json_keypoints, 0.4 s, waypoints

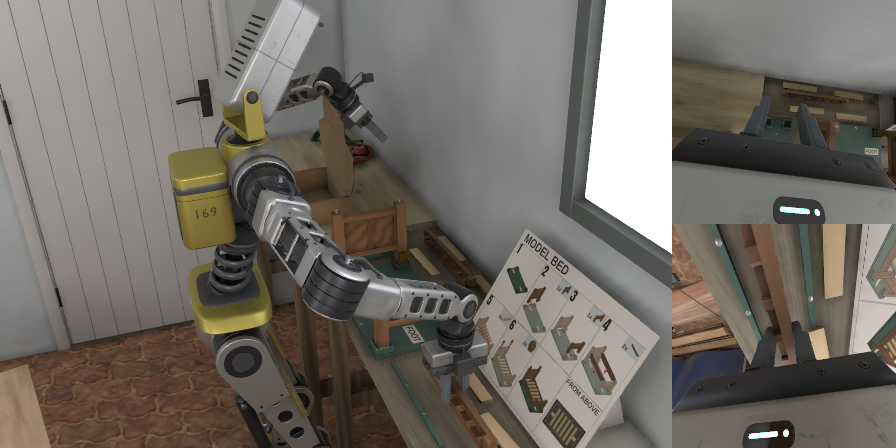R 324 -435 39, 0 0 -100, 100 0 0, 23. L 441 299 316, 64 -6 -76, -9 -100 0, 38. Base. Camera -134 -1393 933, 22 87 -44, 96 -28 -6
{"right": {"points": [324.5, -434.3, 158.9, 302.5, -434.8, 38.9, 346.0, -434.8, 38.8]}, "left": {"points": [363.7, 305.5, 407.4, 438.3, 269.9, 315.6, 443.2, 327.5, 315.5]}, "base": [0.0, 0.0, 0.000]}

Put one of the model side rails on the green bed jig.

{"right": {"points": [384.1, -340.3, 269.4, 373.2, -340.8, 149.5, 394.5, -340.8, 149.4]}, "left": {"points": [363.3, 305.6, 407.5, 437.9, 270.0, 315.7, 442.8, 327.5, 315.6]}, "base": [-0.2, 0.0, 0.000]}
